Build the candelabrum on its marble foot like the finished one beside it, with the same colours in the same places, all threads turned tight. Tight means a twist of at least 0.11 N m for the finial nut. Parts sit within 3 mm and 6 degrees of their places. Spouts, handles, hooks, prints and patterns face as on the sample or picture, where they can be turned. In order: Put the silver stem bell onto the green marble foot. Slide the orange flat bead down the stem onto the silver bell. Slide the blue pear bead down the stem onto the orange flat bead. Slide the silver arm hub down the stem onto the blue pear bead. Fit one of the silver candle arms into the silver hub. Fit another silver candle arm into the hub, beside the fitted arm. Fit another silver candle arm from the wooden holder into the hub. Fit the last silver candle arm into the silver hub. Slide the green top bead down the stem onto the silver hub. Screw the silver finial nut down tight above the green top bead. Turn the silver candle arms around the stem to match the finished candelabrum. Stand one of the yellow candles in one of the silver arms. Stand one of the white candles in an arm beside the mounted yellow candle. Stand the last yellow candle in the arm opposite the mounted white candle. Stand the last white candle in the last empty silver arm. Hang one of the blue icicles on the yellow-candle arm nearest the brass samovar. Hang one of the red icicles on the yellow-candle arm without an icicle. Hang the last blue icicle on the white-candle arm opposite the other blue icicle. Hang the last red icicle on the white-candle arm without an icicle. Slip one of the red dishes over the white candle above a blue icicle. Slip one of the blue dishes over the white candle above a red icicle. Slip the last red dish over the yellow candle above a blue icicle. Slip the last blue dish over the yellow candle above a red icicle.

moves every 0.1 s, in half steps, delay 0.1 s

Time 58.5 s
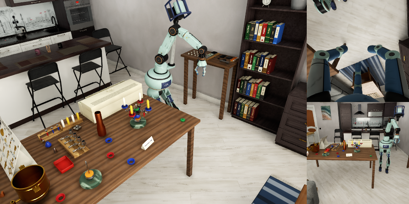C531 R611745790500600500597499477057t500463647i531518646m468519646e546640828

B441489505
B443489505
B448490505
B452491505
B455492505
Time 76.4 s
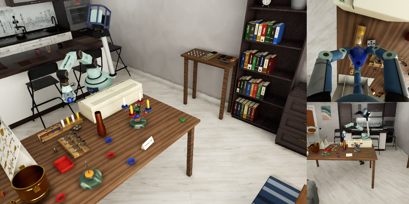C531 R303744683500600500546500411043t500471646i527515646m475514646e307669766

B490504500
B496502503
B493503509
B484507518
B474511527
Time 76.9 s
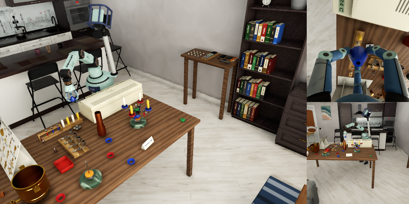C531 R309745686501600501547500412043t500471646i527515646m475514646e312669772

B466515536
B458517545
B452519552
B447521557
B442524563
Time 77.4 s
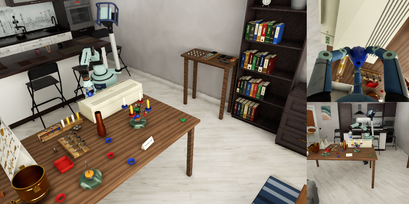C531 R347744707500600501561500421043t500471646i527515646m475514646e333669789

B438525567
B437525568
B436524569
B436524569
B438524567
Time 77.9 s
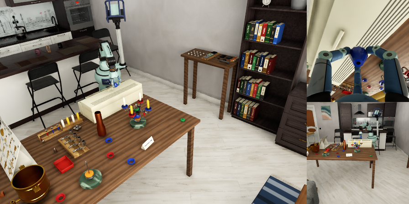C531 R399744750500600500579500439043t500471646i527515646m475514646e365669826

B440524565
B444522561
B450520555
B456518548
B462516541
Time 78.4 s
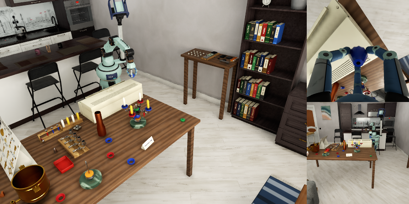C531 R435744800500600500591500458043t500471646i527515646m475514646e385669866

B470512532
B479509524
B487506515
B496503506
B505502507
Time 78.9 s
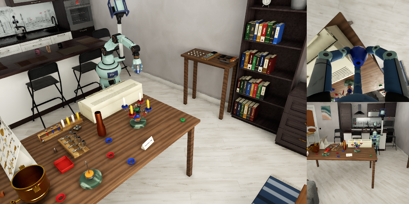C531 R446744822500600500594500467043t500471646i527515646m475514646e391669887

B515505516
B525510528
B534514538
Rt499513495i487489494 B541517547
B548520555
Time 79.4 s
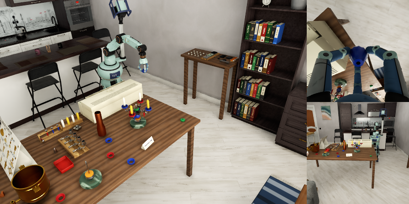C531 R467744824500600500597500476043t500471646i527515646m475514646e403669884

B554524563
B558526568
B560527571
B562527572
B562527573
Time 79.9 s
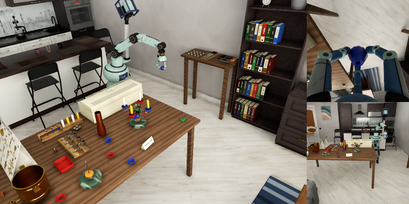C531 R520744838500600500600500501043t500471646i527515646m475513646e441669881

B560527570
B556525565
B552522560
B546519554
B540517547
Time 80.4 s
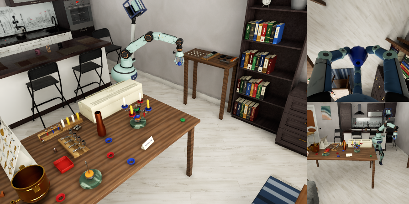C531 R568744865500600500597500525043t500471646i527515646m475513646e482669888

B531513536
B522509525
B513505515
hold
Rt499513495i487491494m513489494
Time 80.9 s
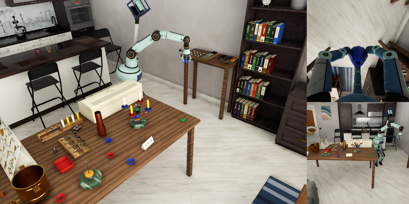C531 R586744881500600500594500535043t500471646i527515646m475513646e501669895

hold
hold
hold
hold
hold
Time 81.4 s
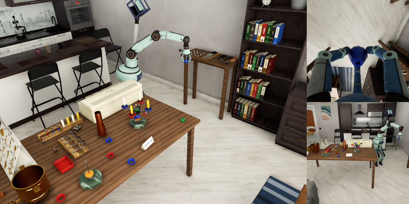C531 R585744880500600500594500535043t500470646i527515646m474513646e501669895

hold
B503500499
B507500497
Rt499514495i489491495m514491494 B511501495
B515501494
B519501493
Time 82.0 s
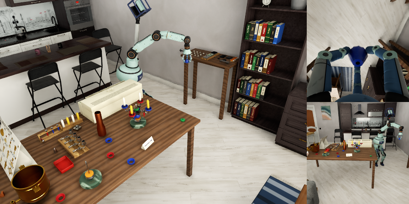C531 R588744878500600500594500534043t500470646i527515646m475513646e503669894

B522501491
B526501490
B530501488
B534501487
B537501485
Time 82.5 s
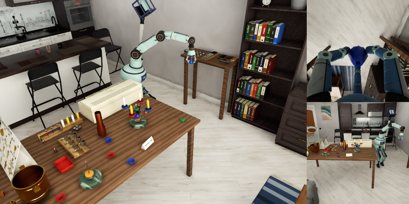C531 R600744867500600500595500531043t500470646i527514646m475513646e515669887

B541501484
B544502483
B547502481
B550502480
B553501479
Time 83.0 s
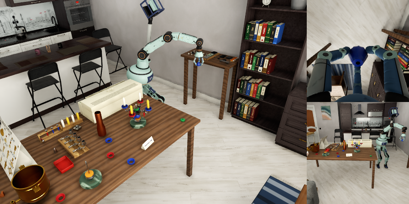C531 R621744846500600500597500524043t500470646i527514646m475513646e539669871

B556501478
B559502477
B562502475
Rt499515495i489491496m513489494 B564502474
B565501474
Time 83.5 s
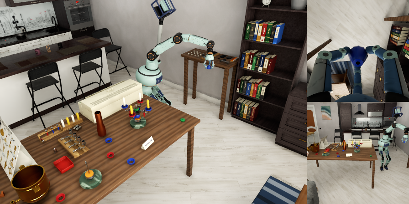C531 R643744821500600500599500516043t500470646i527514646m475513646e560669854

B568501474
Rt499514495 B570502473
B570502472
B572502471
B574502470
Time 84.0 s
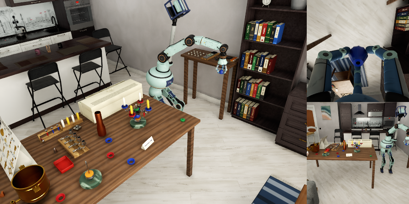C531 R668744786500600500600500506043t500470646i527515646m475513646e589669828

B575502470
B576501470
B576501470
B576502470
B576502470
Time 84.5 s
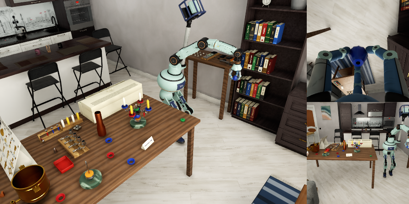C531 R690744745500600500600500494043t500470646i527515646m475513646e617669796

B577502470
B576502470
B575501470
B575501470
B574502471
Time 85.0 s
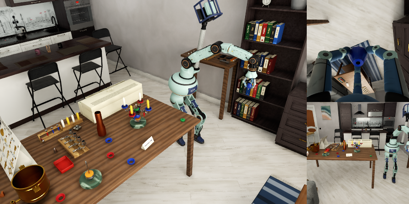C531 R709744702500600500599500483043t500470646i527515646m475513646e641669761

B572502472
B571502472
B569502472
B568502473
B566501474
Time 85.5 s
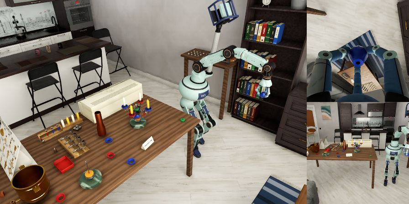C531 R721744659500600500596500472043t500470646i527515646m475513646e661669725

B564501475
B561502476
B558502477
B556502477
B554501478
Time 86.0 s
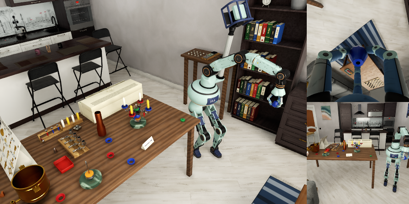C531 R728744621500600500593500464043t500470646i527515646m475513646e674669692

B550501480
B548502482
B545502483
B541501484
B538501484
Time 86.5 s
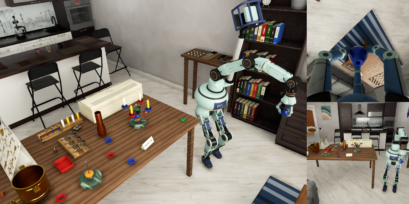C531 R732744592500600500590500457043t500470646i527515646m475513646e683669665

B534501486
B530501488
B527501490
B523501491
B519501492
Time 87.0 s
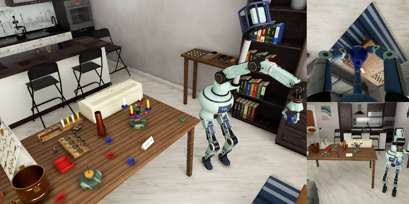C531 R732744571500600500588500453043t500470646i527515646m475513646e688669644

B515501494
B511501496
B507501497
B504500498
hold
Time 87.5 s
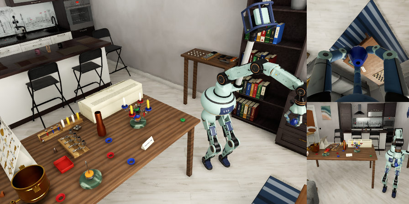C531 R732744565500600500587500451043t500470646i527515646m475513646e689669639

hold
hold
Rt499514495i489492495m512488494
hold
hold
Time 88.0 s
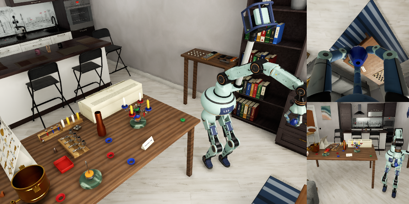C531 R732744565500600500587500451043t500470646i527515646m475513646e689669639

B501500499
B504500496
B508499490
B514498484
B520497478
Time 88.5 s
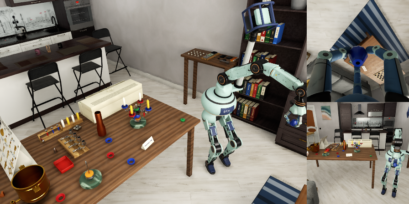C531 R729744560500600500586500449043t500470646i527515645m475512646e688669634

B525496472
B529496466
B533495460
B539494455
B543493451
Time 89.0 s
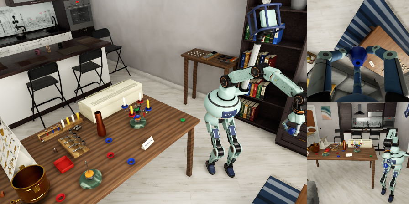C531 R714744537500600500579500439043t500470646i527515645m474512646e683669619

B547492445
B550491440
B554491436
B558490432
B561489430
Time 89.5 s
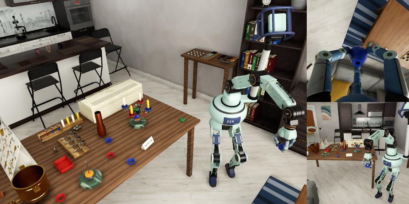C531 R680744501500600500564500423043t500470646i527515645m474512646e669669589

B564488426
B566487422
B567487421
B570487418
B572486416
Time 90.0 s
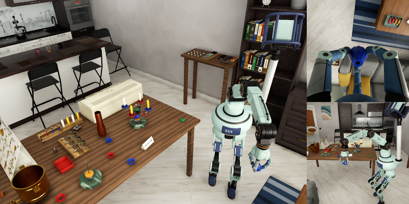C531 R625744466500600500539500408043t500470646i527515645m474512646e640669554

B572486416
B572486416
B573486414
B574485413
Rt499514495i490491496m513490494 B572486415
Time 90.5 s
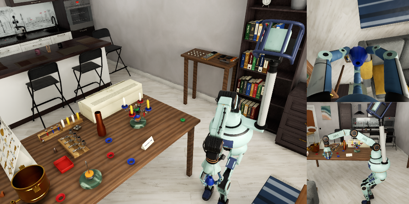C531 R555744447500600500508500400043t500470646i527515645m474512646e597669526

B572486416
B570486417
B569487419
B567487422
B565488424
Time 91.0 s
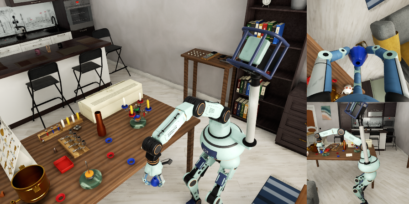C531 R484744452500600500477500403043t500470646i527515646m475513646e548669514

B562489427
B559489430
B556490434
B553491438
B549492443
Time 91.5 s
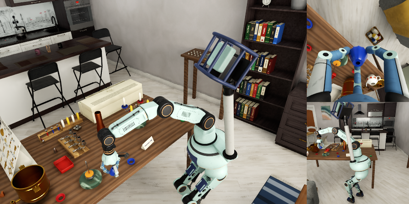C531 R427744473501600500452500412043t500470646i527515646m475513646e504669516

B546492447
B542493452
B537494457
B532495462
B527496467
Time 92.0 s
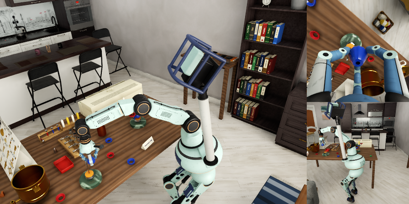C531 R392744496501600500436500423043t500470646i527515646m475513646e474669524

B522497474
B518498480
B513499485
B507499491
hold
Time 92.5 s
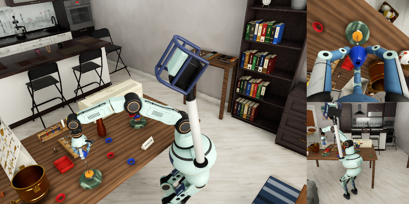C531 R378744508501600500430500428043t500470646i527515646m475513646e461669531

hold
hold
hold
hold
hold
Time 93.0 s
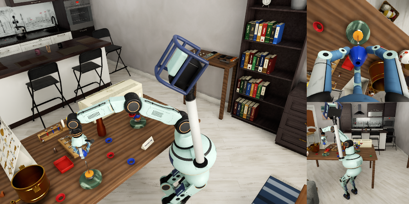C531 R378744509500600500430500428043t500470646i527515646m475513646e460669531

hold
R492500503
R485500507501502502500
R487500506
hold
hold
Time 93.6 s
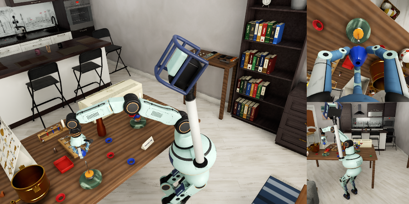C531 R375744509500600500429500429043t500470646i527515646m475513646e459671531

hold
R508518497
R513536494499500498500
R515542493
R511538495
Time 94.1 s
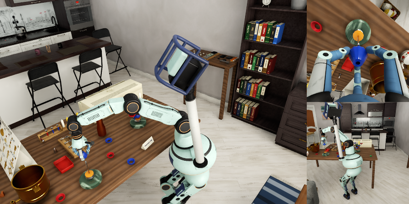C531 R377749509500600500429500429043t500470646i527514646m475513646e459671531

R506528498
R502520499
R500518500
R500522500
R502538499
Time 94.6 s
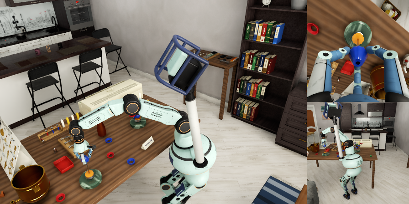C531 R378757508500600500429500429043t500470646i527514646m475513646e459672530

R502556499
R500566500
R502570499
R502568499
R503562501
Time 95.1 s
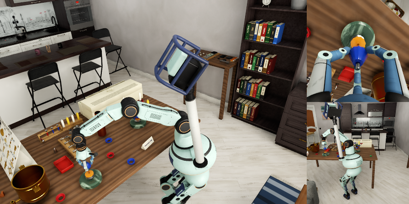C531 R378773508500600500429500429043t500470646i527515646m475513646e456677530

R503546501
R502528499t499515494
R502514499
Rt499514495
hold
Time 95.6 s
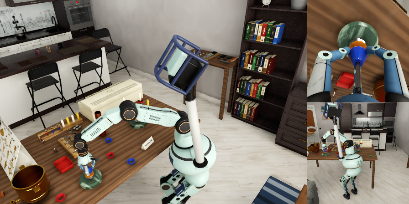C531 R378782508500600500429500429043t500471646i527515646m474513646e453682529

hold
Rt500507498i495495499m506494498
Rt500501500i499500500m501500500
Rt500498500i502501500m498501500
Rt500496500i503502500m497502500
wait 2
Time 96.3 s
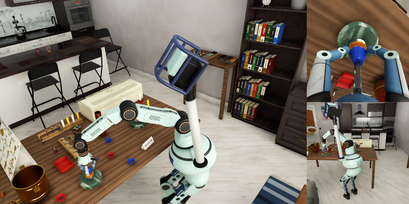C531 R379782508500600500429500429050t500467646i529517646m471515646e454681529

Rt500499500i500499500m499501500
Rt500499500i500500501m499502500
Rt500499500m499502500
Rt500499500i501501500
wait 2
R500482500
R502460499t500506500i495497500m505497500
R506436498t500512500i490495500m510494500
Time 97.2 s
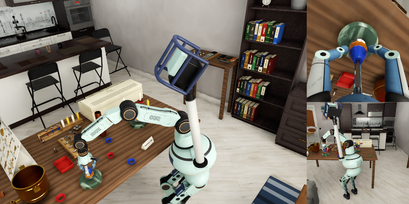C531 R379780508500600500429500429054t500465647i531518646m470517646e454681529

R515418497t500512500i490495500m510494500
R523410495t500501500i499499500m502500500
R531410492t500505498i494496498m506497498
R534420490t500503500i496498500m503499500
R534430490t500505498i495497498m509495497
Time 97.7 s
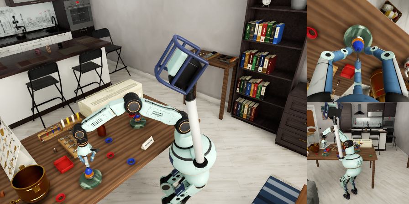C531 R383759507500600500429500429037t500475646i523513646m475514647e462668530

R526448493500502500500t500505499i494497498m508496497
R517466496t500500501i500500501m500500501
R509484499t500501500i497499500m502499500
Rt500497501i503502502m497502502
Ri501501501m498501501
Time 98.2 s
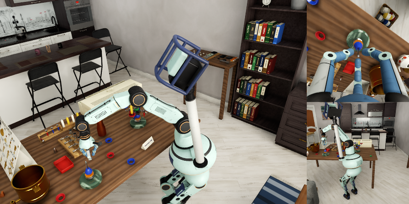C531 R390747506500600500429499430023t500480646i517510646m483510646e469659531

Rt500498501
hold
B497500503
B492500509
B486501515
B480501521
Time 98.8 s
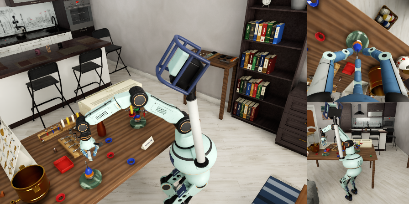C531 R392747503500600500430500429027t500478647i518511646m482511646e470659530

B474501527
B468501532
B463501538
B459500544
B455500548
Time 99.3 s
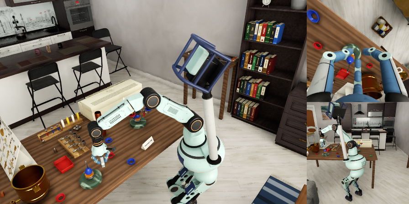C531 R415747489500600500439500421027t500478647i518511646m482511646e487659525

B450500552
B445500557
B442500561
B439500565
R498500501 B435500568
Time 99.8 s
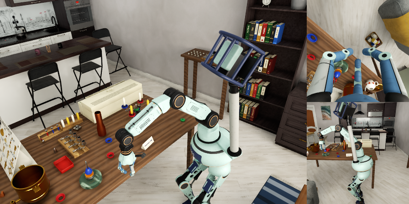C531 R459747470500600500457500410027t500478647i518511647m482511646e521659521

B432499571
B430499574
B429499575
B427499577
B427499577
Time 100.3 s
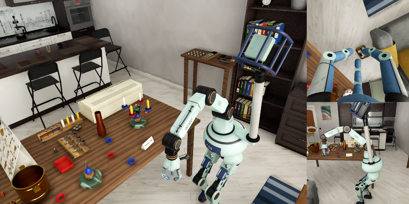C531 R520747459500600500484500401027t500478647i518511647m482511646e565659525

B426499577
B426499578
B427498577
B427498577
B430499574
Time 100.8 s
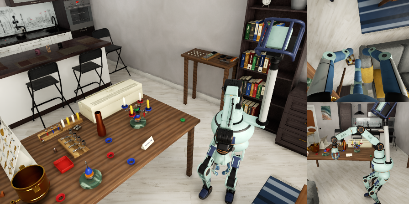C531 R586747468500600500513500401027t500478647i518511647m482511646e609659543

B432500572
B434500569
B436499567
B440499563
B443500560
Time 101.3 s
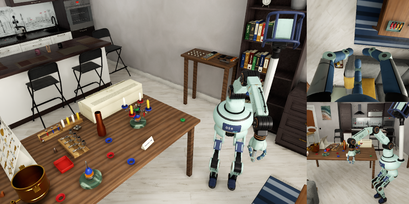C531 R641747492500600500538500408027t500478647i518511647m482511646e644659571

B447501556
B452501551
B456500546
B461500541
B466501536
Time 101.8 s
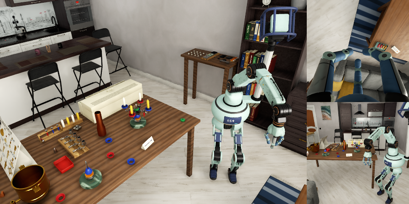C531 R676747518500600500556500417027t500478647i518511647m482511646e665659598

B472501530
B477501524
B483501518
B488501513
B494500507
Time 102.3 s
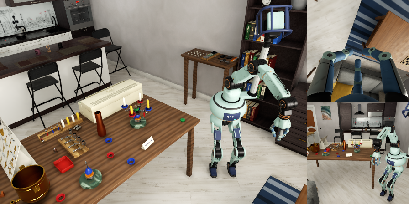C531 R692747533500600500564500423027t500478647i518511647m482511646e673659613

B494499506
B485497517
B471494534
B458491549
B448489560
